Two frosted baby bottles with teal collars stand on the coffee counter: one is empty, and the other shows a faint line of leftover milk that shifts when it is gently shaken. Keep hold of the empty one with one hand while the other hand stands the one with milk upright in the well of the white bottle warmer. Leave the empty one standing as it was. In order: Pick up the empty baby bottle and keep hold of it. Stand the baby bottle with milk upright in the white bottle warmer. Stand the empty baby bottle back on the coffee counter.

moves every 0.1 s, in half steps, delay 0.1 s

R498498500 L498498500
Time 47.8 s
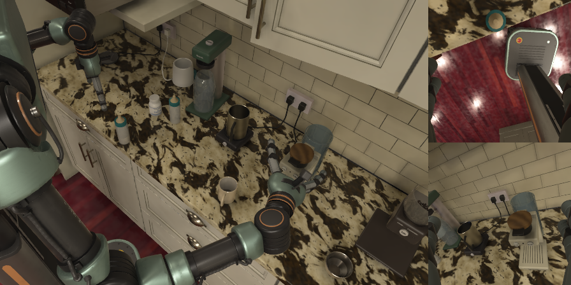C549 R559667381539518590584533457126t500425646i512574647m488574647e462655299 L416688463500600500543500410126t500575645i512426647m488426647e340650461

R498504500 L498504500
R498516500e500518500 L498518500e500518498
R498534498e500536500 L498536500e500536498
R498548498e500546502 L498548498e501548494
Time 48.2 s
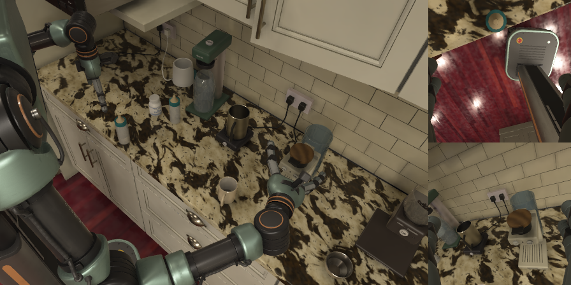C549 R559670381539518590584533457126t500425646i512574647m488574647e462656300 L416691463500600500543500410126t500575645i512426647m488426647e340651460

R498552500e499546504 L498552498e500550490
R498546500e500546502 L498546500e499546494
R498540500e500544500 L498542500e500544500
R498530500e501540496 L498530500e502540512
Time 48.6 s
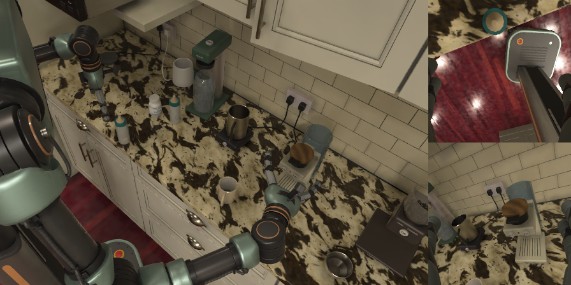C549 R559680381539518590584533457126t500425646i512574647m488574647e462665300 L416701463500600500543500410126t500575645i512426647m488426647e339661459

Re503530496 L498516500e502528514
L498502500
hold
R496500497
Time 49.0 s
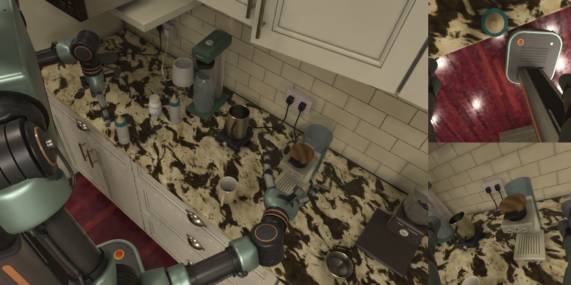C549 R559683381539518590584533457126t500425646i512574647m488574647e462671299 L416704463500600500543500410126t500575645i512426647m488426647e340667461

hold
L500500500t500497500i500504500m500504500
L507506505501502496500t500488500i500512500m500512500
L519514511501504492500t500488500i500512500m500512500
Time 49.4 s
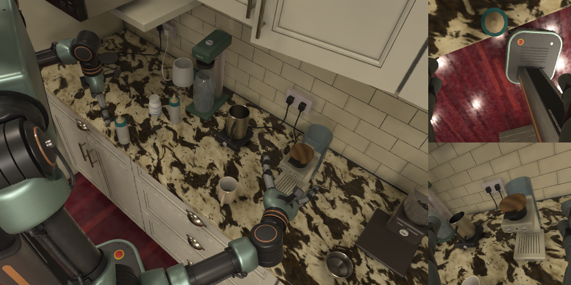C549 R559683381539518590584533457126t500425646i512574647m488574647e462671299 L417705463500600500543500410126t500573646i512428647m488428647e340667460

L535526522502510488500t500489500i500511500m500511500
L552534532503518482500t500493500i500511500m500511500
L560534542503524478500t500494500i500511500m500511500
L560532546503526478500t500495500i500511500m500511500
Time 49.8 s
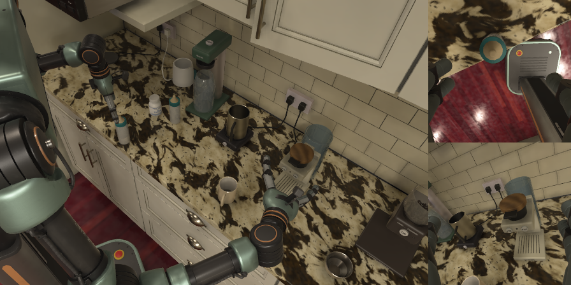C549 R559683381539518590584533457126t500425646i512574647m488574647e462671299 L425710468510600501534497406100t500560646i512443647m488443647e342668460

L557528547503528478500t500494500i500504500m500504500
L551522546504528476500t500493500i500504500m500504500
L547518548502528476500t500492500i500503500m500503500
L545514549502528476500t500497500i500506500m500506500
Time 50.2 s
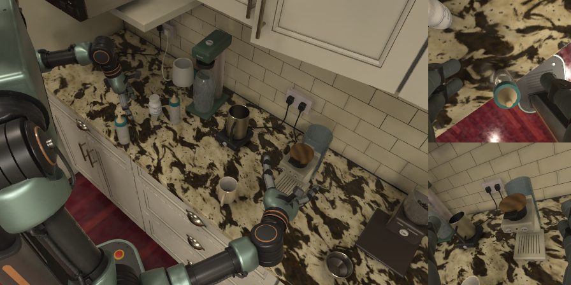C549 R559683381539518590584533457126t500425646i512574647m488574647e462671299 L438716478525597499514495401085t500553646i512451647m488451647e344667466

L545512549502528476500t500501500i500502500m500502500
L545508551504528476500t500498500
L544506553504526474500t500492500i500506500m500506500
L546504558502526474500t500479498i500515499m500515499
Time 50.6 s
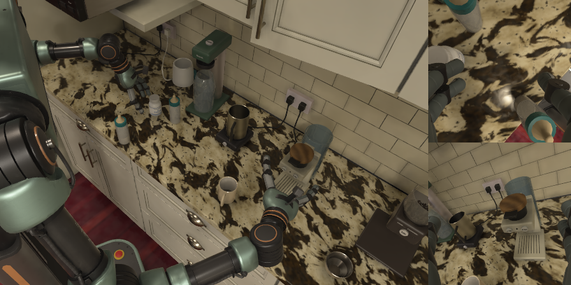C549 R559683381539518590584533457126t500425646i512574647m488574647e462671299 L448719489540592494494496400079t500550646i512454647m488454647e346663475

L545500560502522474500t500498500i500501500m500501500
L543496559502520476500t500505500i500495500m500495500
L535494548501514480500t500510500
L525494534498510486500
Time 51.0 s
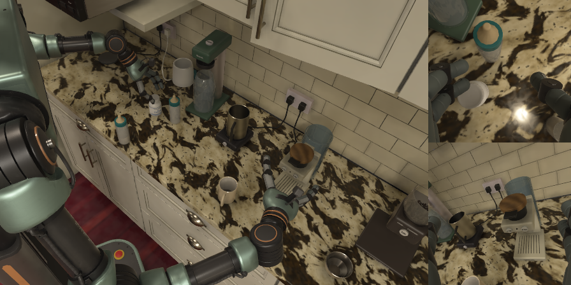C549 R559683381539518590584533457126t500425646i512574647m488574647e462671299 L457719501553584487478499402071t500545646i512457647m488457647e351661481

L512496516
L503496505
hold
L498498498
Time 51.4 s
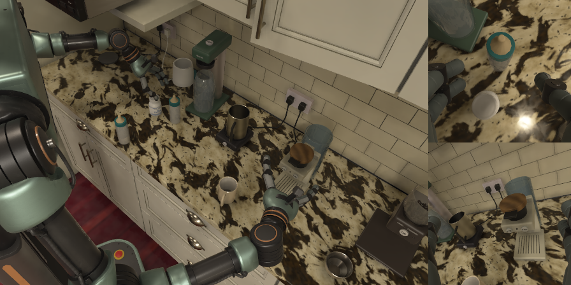C549 R559683381539518590584533457126t500425646i512574647m488574647e462671299 L460718504557581485475500403076t500548645i512454647m488454647e354661482

hold
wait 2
L496498497
hold
hold
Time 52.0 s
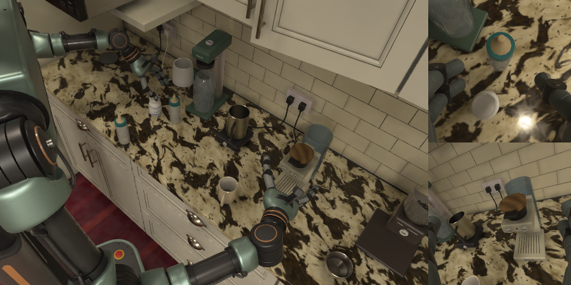C549 R559683381539518590584533457126t500425646i512574647m488574647e462671299 L460718504557581485475500403076t500548645i512454647m488454647e354661482

hold
L509510495t500495500i500505500m500505500
L521524493
L536544491t500495500
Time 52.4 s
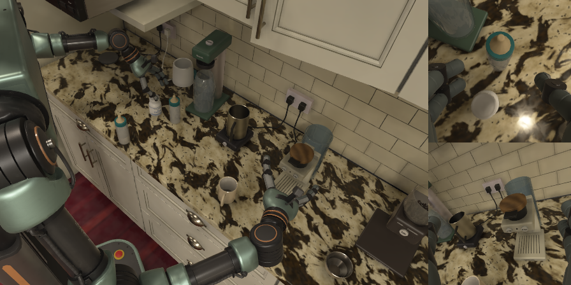C549 R559683381539518590584533457126t500425646i512574647m488574647e462671299 L460719504557581485475500403075t500547645i512455647m488455647e354662482

L544556489t500495500i500505500m500505500
L545558487t500495500i500505500m500505500
L538550488t500495500i500505500m500505500
L528538492502500498500t500495500i500505500m500505500
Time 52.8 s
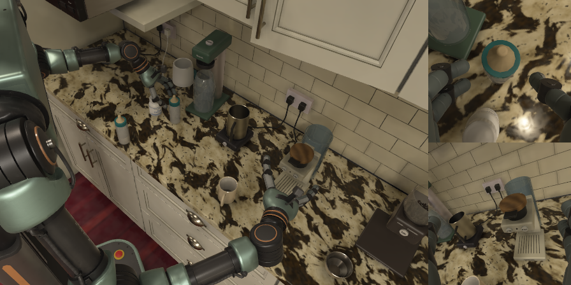C549 R559683381539519590584533457126t500425646i512574647m488574647e462671299 L469729502557581485475499403063t500541645i512461647m488461647e366671473

L519528493t500495500i500505500m500505500
L509516495t500495500i500505500m500505500
Lt500495500i500505500m500505500
Lt500495500i500505500m500505500
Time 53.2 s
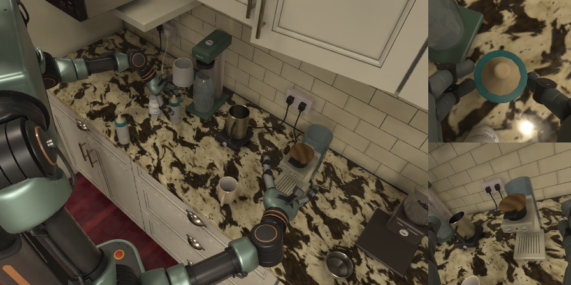C549 R559683381539518590584533457126t500425646i512574647m488574647e462671299 L474736501557581485475500403052t500535645i512466647m488466647e373674469

Lt500495500i500505500m500505500
Lt500495500i500506500m500506500
Lt500495500i500506500m500506500
Lt500501500i500506500m500501500
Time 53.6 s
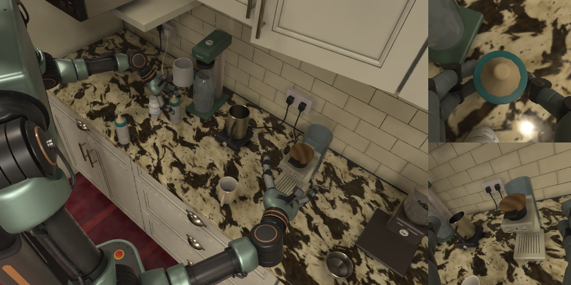C549 R559683381539518590584533457126t500425646i512574647m488574647e462671299 L474736501557581485475500403042t500530646i512472647m488471647e373674469

Lt500499499i500501499m500502499
Lt500492498i500505498m500506498
Lt500483495i500509497m500511497
Lt500480494i500513496m500514496
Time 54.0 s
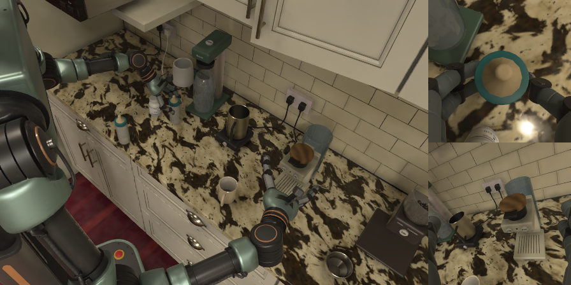C549 R559683381539518590584533457126t500425646i512574647m488574647e462671299 L474736501557581485475500403039t500530645i512474646m488472647e373674469

hold
Lm500514496
hold
L498496500
hold
L498496500
hold
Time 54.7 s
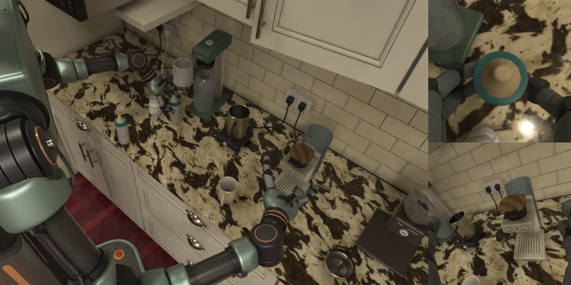C549 R559683381539518590584533457126t500425646i512574647m488574647e462671299 L474736501557581485475500403037t500528645i512475646m488473646e373674469

hold
R489500508498494500500t500508500i500492500m500492500 L498488500
R477502521498488498500t500512500i500488500m500488500 L498478498
R460508534497480495500t500511500i500489500m500489500 L499466494
R451512545495472495500t500509499i500490499m500490499 L500458486500498500500
R443514554493466491500t500507500i500489500m500489500 L502448472500496500500
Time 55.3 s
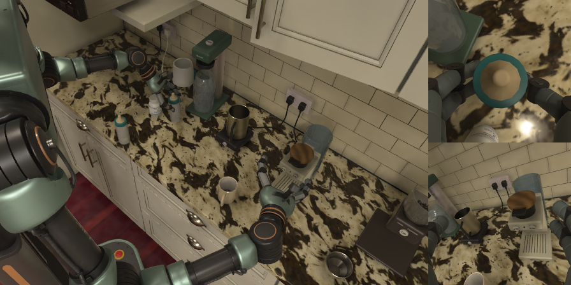C549 R555684385532519593587531463110t500436646i512563647m488563647e462672301 L474732500557581485475500403036t500528645i512475646m488473646e372674470

R440514558492464489500t500506500i500489500m500489500 L505444456500494500500
R440516558494464487500t500506500i500489500m500489500 L509448439500492500500
R443516556494464487500t500507500i500496500m500496500 L513456427500490500500
R445518556496464485500t500507500i500496500m500496500 L516462422500490500500
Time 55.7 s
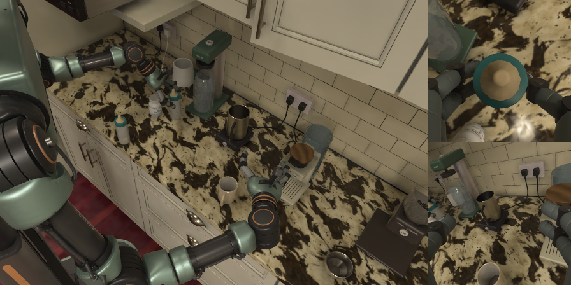C549 R543688397511522597596523484090t500443646i512551647m488551647e462674311 L475722492558581488479501402036t500528645i512475646m488473646e369675467

R444518558498464486500t500503500i500499500m500499500 L517464420498492500500
R446520558500464486500t500504501i500492500m500492500 L520466420498494500500
R446520558500464486500t500500499i500498500m500498500 L524466423500496500500
R448520559502462486500t500502500 L528464425
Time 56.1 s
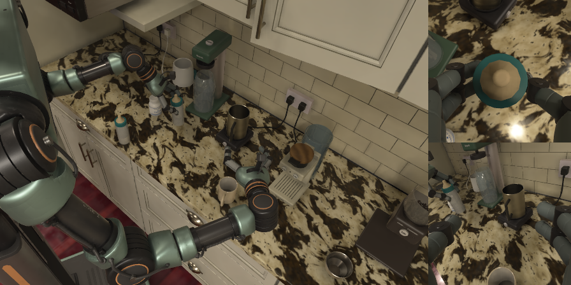C549 R531692409488524596599513509081t500449646i512547647m488547647e464675323 L479715476558581491485500401036t500528645i512475646m488473646e372680452

R448520561502464488500t500515498i500491499m500491499 L531458432500502502500
R445522564504462490500t500503500i500502500m500502500 L536452437498508502500
R445524566503464492500 L538448449498512500500
R445524568503464492500 L534448461500512500500
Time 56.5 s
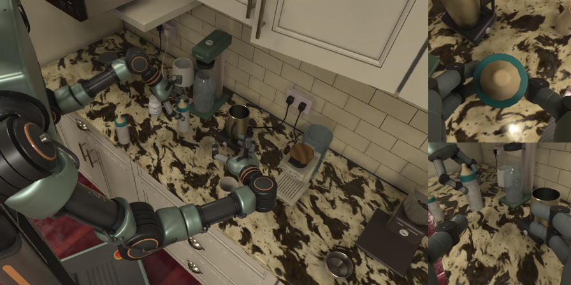C549 R520697421466524591594504534066t500458645i512541646m488541646e467673337 L486707462558581491484500401036t500528645i512475646m488473646e383682435

R447522567501466494500t500497500 L531450472500512500500
R456516552501474496500 L523460483500510500500
R466510535498484498500 L516472490500508500500
R481504517498492498500
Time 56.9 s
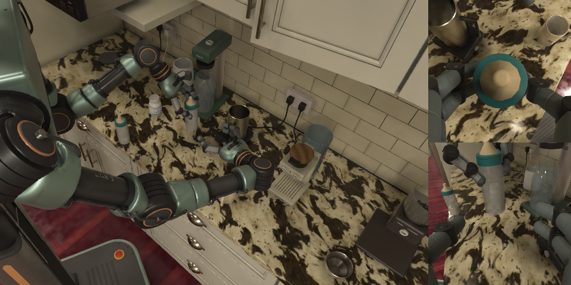C549 R510702434447523581584500555076t500453646i512546647m488546647e473666351 L492697456557581486476500403036t500528645i512475646m488473646e394681430

hold
R498498498500500500500 L496498497
hold
hold
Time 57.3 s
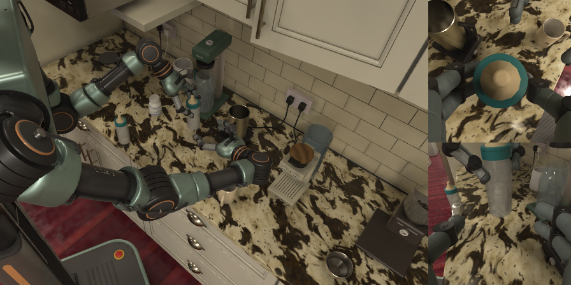C549 R507703436444524579581500558077t500453646i512546647m488546647e473665353 L493696455556581485474500403036t500528645i512475646m488473646e396681430

hold
hold
R496496497
hold
hold
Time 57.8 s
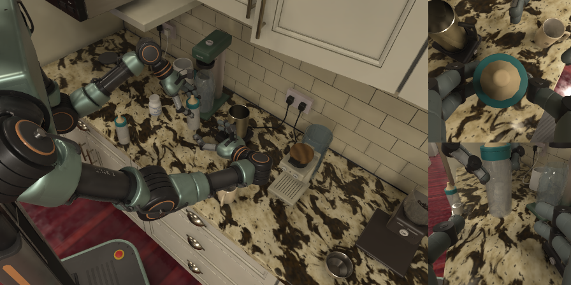C549 R507702436444524579582500558077t500453646i512546647m488546647e473665353 L493696455556581485474500403036t500528645i512475646m488473646e396681430

hold
R490502511t500504500i500496500m500496500
R480506525t500505500
R464512547i500495500m500495500
R454516560t500504500i500495500m500495500
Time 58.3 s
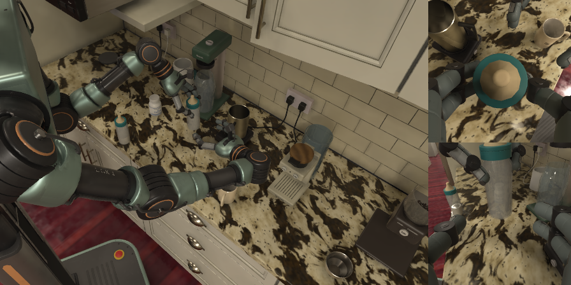C549 R506703439444524579582500558072t500455646i512544647m488544647e472665354 L494696455556581485474500403036t500528645i512475646m488473646e396681430

R452516561t500504500i500495500m500495500
R459514552t500504500i500495500m500495500
R470510538t500505500i500495500m500495500
R478506527t500505500i500495500m500495500
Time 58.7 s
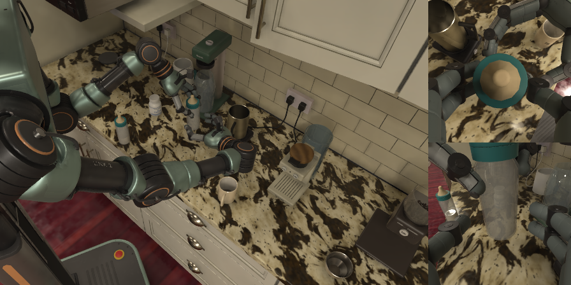C549 R497707451444524579581500558062t500460646i512539647m488539647e469663361 L493696456556581485474500403036t500528645i512475646m488473646e396681430

R486502514t500505500i500495500m500495500
Rt500505500i500495500m500495500
Rt500505500i500495500m500495500
R498498498t500505500i500495500m500495500
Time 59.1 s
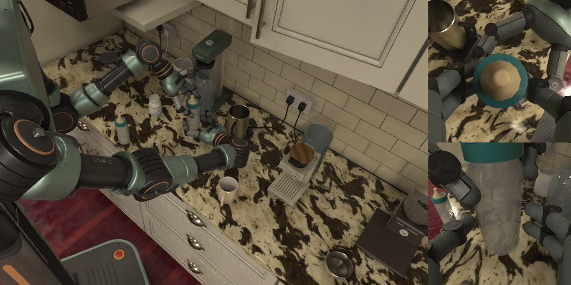C549 R494708454444524579582500558051t500465646i512534647m488534647e469662364 L493696456556581485474500403036t500528645i512475646m488473646e396681430

Rt500505500i500494500m500494500
Rt500505500i500494500m500494500
Rt500505500i500494500m500494500
Rt500501500i500499500m500499500
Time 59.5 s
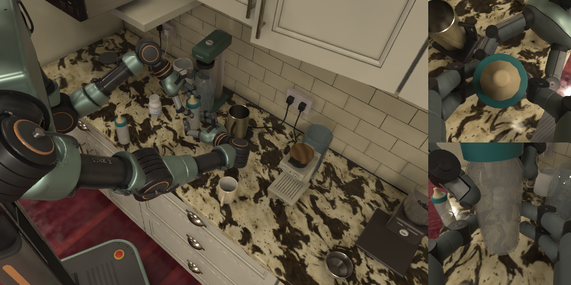C549 R495708454444524579582500558040t500471646i512528647m488528647e469662364 L493696456556581485474500403036t500528645i512475646m488473646e396681430

Rt500507498i500494498m500495498
Rt500514496i500490497m500490497
Rt500519494i500486496m500486496
hold
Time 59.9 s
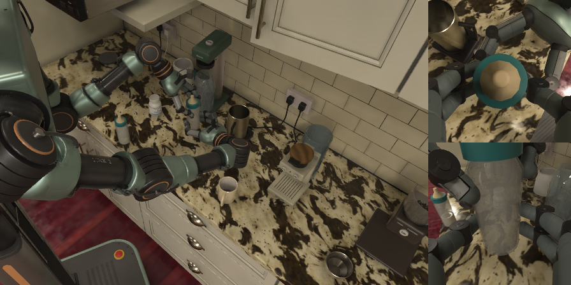C549 R495708454444524579582500558037t500472646i512527647m488526647e469662364 L493696456556581485474500403036t500528645i512475646m488473646e396681430

Rt500518494i500485496m500486496
hold
hold
R496496497
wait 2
Lt500487496i500509498m500510498
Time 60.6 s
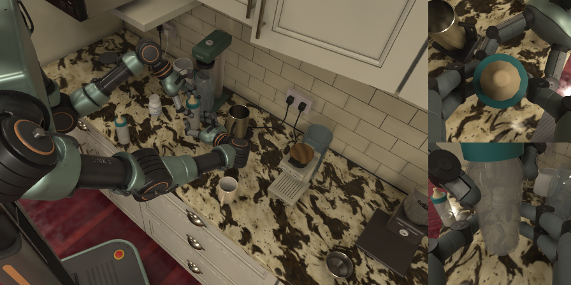C549 R494708454444524579582500558037t500473645i512527647m488526646e469662364 L493696456556581485474500403037t500528645i512475646m488473646e396681430

Lt500495499i500503499m500503499
Lt500501500i500499500m500499500
Lt500502500i500498500m500498500
Lt500503500i500497500m500497500
Lt500504500i500496500m500496500
Lt500512500i500487500m500488500
L498496498t500516500i500482500m500484500
hold
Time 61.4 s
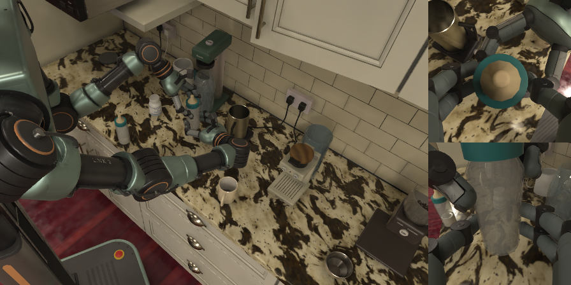C549 R494708454444524579582500558036t500473645i512527647m488526646e469662364 L493696456556581485474500403048t500534645i512469646m488468646e396681430

Lt500508500
Li500496500m500496500
hold
L498496500
L494480501
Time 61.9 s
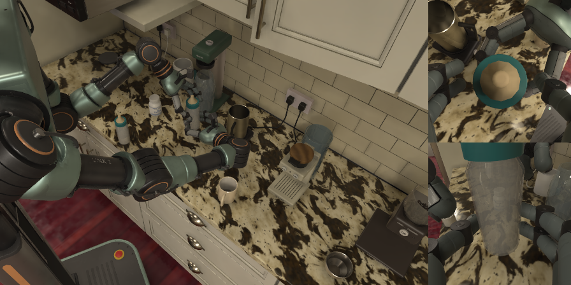C549 R494708454444524579582500558036t500473645i512527647m488526646e469662364 L493696455556581485474500403076t500547645i512454646m488454646e396681430

L486462502
L469444505
L456438509
L460450508501498496500
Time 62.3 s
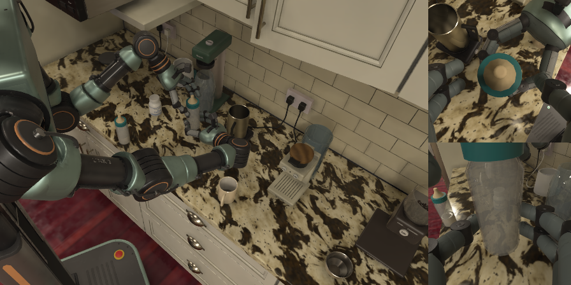C549 R495708454444524579582500558036t500473645i512527647m488526646e469662364 L491689456556581485474500403076t500547645i512454646m488454646e396681432

L471468506499498492500
L475492502498500484500
L473508502500502476500
L461528506498510471500
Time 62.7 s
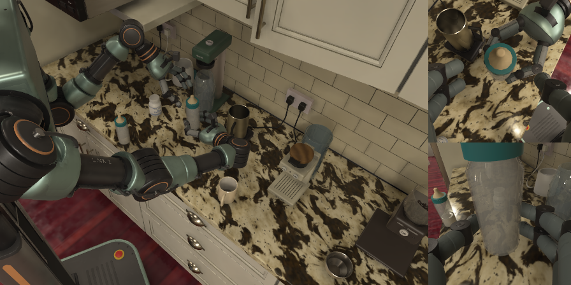C549 R494708454444524579582500558036t500473645i512527647m488526646e469662364 L484682458561578485475501403076t500547645i512454646m488454646e389682438

L446540510496520473500
L433548516495528481500
L428550519494532489500
L425550525493534495500
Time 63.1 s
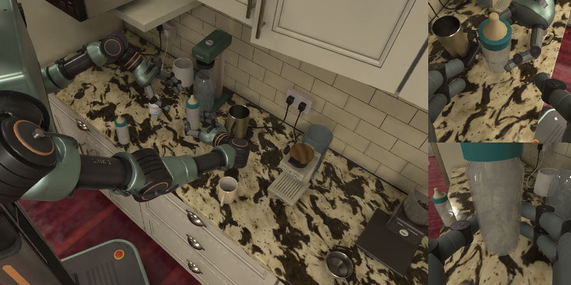C549 R494708454444524579582500558036t500473645i512527647m488526646e469662364 L474690460571566476464504407076t500547645i512454646m488454646e359677456

L419550528494538499500
L412548533495538503500
L410544535495538507500
L405542540495538507500
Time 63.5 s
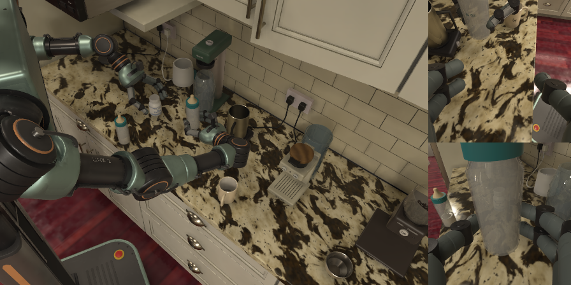C549 R494708455444524579582500558036t500473645i512527647m488526646e469662364 L458700465563564456442501418076t500547645i512454646m488454646e342657479

L404540544495536505500
L404538546497532506500
L406538548499530504500
L412536547502526500500
